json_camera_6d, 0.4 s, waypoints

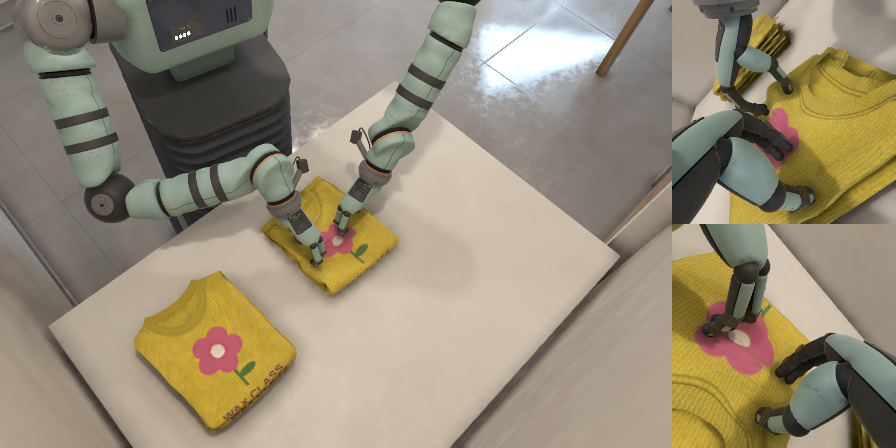R -56 49 1079, -4 49 87, 63 69 -35, 37, tips 13 16 104, 18 64 105, 3 67 105. L 29 -13 1116, -3 48 88, 59 -69 40, 41, tips 13 -12 105, 18 -66 106, 4 -66 106. Base. Camera 996, 4 -49 -87
{"right": {"position": [-0.056, 0.049, 1.079], "rotation": [0.772, -0.539, 0.336, 0.634, 0.687, -0.354], "gripper": 0.037, "thumb": [0.013, 0.016, 0.104], "index": [0.018, 0.064, 0.105], "middle": [0.003, 0.067, 0.105]}, "left": {"position": [0.029, -0.013, 1.116], "rotation": [-0.803, -0.535, 0.262, 0.594, -0.695, 0.405], "gripper": 0.041, "thumb": [0.013, -0.012, 0.105], "index": [0.018, -0.066, 0.106], "middle": [0.004, -0.066, 0.106]}, "base": [0.000, 0.000, 0.000]}

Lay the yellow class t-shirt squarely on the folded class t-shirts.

{"right": {"position": [-0.059, 0.037, 1.062], "rotation": [0.769, -0.542, 0.341, 0.638, 0.685, -0.352], "gripper": 0.056, "thumb": [0.013, 0.005, 0.104], "index": [0.017, 0.073, 0.105], "middle": [0.003, 0.073, 0.105]}, "left": {"position": [0.024, -0.029, 1.103], "rotation": [-0.880, -0.433, 0.194, 0.473, -0.769, 0.430], "gripper": 0.044, "thumb": [0.012, -0.011, 0.104], "index": [0.017, -0.068, 0.105], "middle": [0.004, -0.067, 0.106]}, "base": [0.000, 0.000, 0.000]}
